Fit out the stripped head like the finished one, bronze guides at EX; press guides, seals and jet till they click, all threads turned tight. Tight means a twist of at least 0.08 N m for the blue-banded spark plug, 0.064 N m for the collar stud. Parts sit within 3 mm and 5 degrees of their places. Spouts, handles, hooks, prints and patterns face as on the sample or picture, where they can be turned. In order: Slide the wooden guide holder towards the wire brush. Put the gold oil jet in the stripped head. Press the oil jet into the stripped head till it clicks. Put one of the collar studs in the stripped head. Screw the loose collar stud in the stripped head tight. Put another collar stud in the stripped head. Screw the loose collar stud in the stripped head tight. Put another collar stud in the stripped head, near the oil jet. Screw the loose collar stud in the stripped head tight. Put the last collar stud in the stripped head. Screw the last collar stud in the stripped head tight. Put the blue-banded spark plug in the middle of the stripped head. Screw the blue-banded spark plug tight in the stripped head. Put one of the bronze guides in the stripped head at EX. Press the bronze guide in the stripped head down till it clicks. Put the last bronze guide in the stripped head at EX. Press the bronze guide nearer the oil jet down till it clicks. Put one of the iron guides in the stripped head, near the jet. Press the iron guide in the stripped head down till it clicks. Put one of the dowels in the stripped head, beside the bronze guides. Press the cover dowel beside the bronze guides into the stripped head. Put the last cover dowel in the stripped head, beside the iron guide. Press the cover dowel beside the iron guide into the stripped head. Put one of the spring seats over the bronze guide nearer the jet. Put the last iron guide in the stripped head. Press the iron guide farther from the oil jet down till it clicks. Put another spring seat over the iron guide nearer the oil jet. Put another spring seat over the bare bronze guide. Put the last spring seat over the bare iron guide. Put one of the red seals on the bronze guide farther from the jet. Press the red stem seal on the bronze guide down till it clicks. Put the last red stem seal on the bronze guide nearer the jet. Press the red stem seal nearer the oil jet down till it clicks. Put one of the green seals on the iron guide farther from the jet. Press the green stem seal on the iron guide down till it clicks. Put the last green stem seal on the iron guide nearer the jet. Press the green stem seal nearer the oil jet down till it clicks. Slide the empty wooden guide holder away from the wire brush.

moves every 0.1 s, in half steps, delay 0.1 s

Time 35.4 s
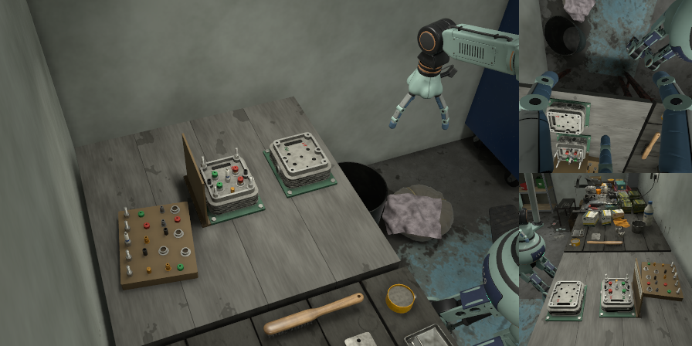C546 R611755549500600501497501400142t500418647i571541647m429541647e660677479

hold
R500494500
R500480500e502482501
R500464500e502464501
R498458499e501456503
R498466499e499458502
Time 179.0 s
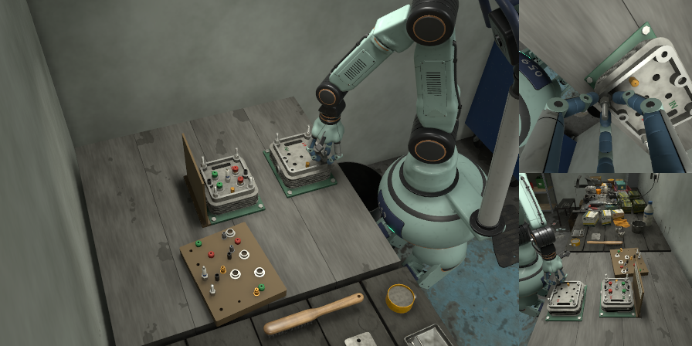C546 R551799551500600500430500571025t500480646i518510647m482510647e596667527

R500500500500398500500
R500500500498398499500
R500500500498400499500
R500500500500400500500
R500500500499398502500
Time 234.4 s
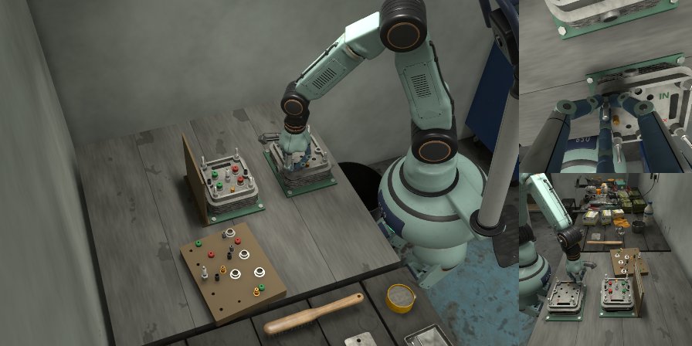C546 R526799542500600500548500588009t500489646i510507647m489506646e581672528

R500500500500602500500
R500500500500598500500t499510495i489492493m511495494
R500500500500580500500t500503499i497498499m503498499
R500500500501558498500t500499500i501501500m499500500
R500500500501532498500t500497500i503501500m497502500
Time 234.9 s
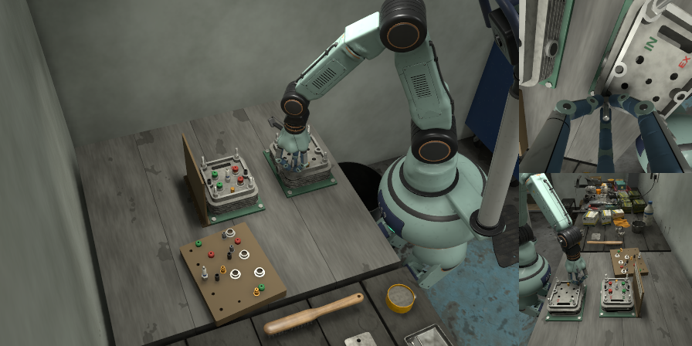C546 R526799542499600500598501518009t500488646i511508647m489507646e581672528

Rt500494499i504502499m495503499
Rt500492500i506503500m493504500
Ri505502500m496502500
Rt500497500i503501500m498501501
R500500500500490500500
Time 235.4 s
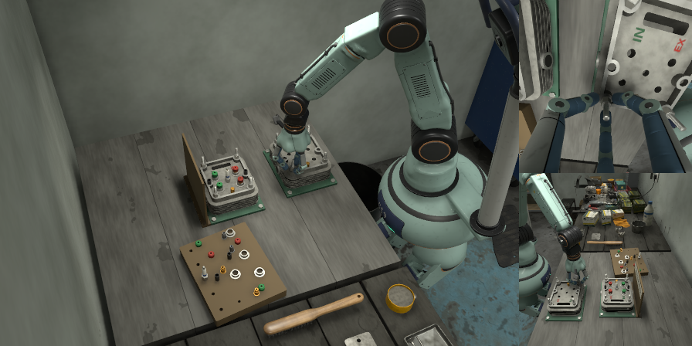C546 R526799542500600500600500504024t500480647i517511647m482511646e581672528

R500500500500452500500
R500500500499416502500
R500500500499402502500
R500500500500400500500
R500500500500400500500
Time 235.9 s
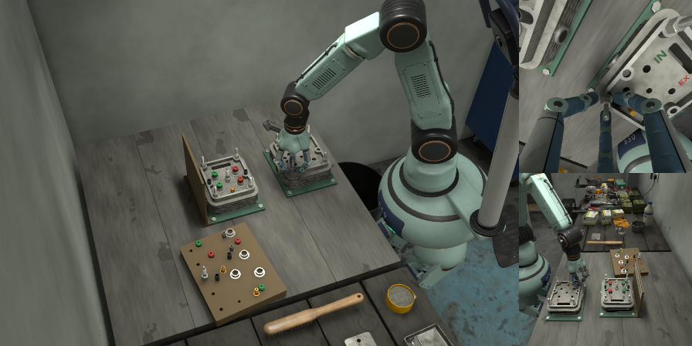C546 R526799542500600500584500555025t500480646i518511647m482511647e581672528

R500500500498398499500
R500500500498398499500
R499500502499400502500
R500500500499400502500
R500500500500398500500
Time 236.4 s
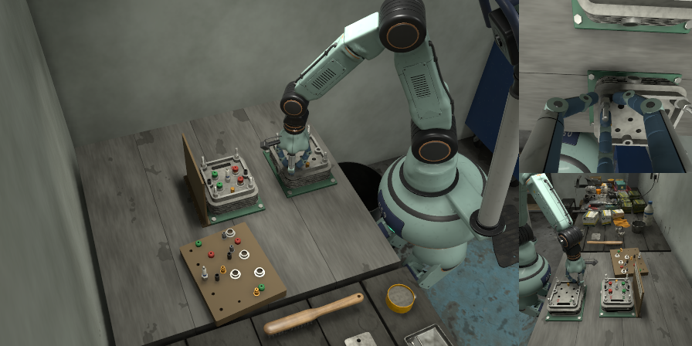C546 R525799542500600500503500600025t500480646i518511647m482511647e581672528

R500500500500398500500
R500500500498398499500
R500500500498400499500
R500500500500398500500
R500500500500398500500
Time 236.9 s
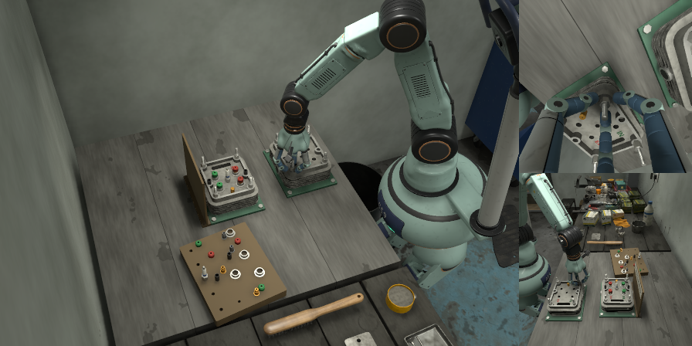C546 R526799542500600500420500559025t500480646i518511647m482511647e581672528

R500500500498398499500
R500500500497400501500
R500500500499400502500
R500500500500398500500
R500500500500398500500
